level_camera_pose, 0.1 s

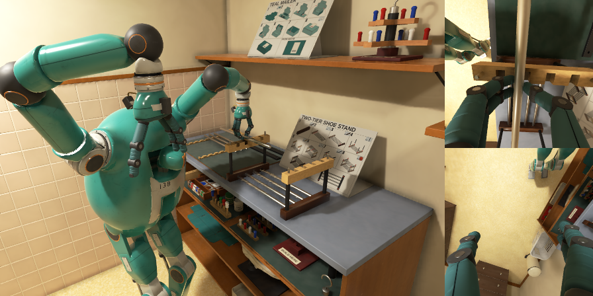R -150 233 571, 0 100 -1, 49 0 87, 126, tips 0 -75 146, 12 74 147, -12 74 147. L 83 426 1268, 0 100 0, 84 0 54, 11, tips 0 14 145, 12 -14 146, -12 -14 146. Base. Camera 1485, -1 36 93, 100 4 0
R463558393500600499549500587126t500500500i500500500m500500500 L521606567500600500584500554011t500500500i500500500m500500500 B500500500

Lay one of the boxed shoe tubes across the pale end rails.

R462558393 L525606554500600500584500554000t500488495i500511495m500510497
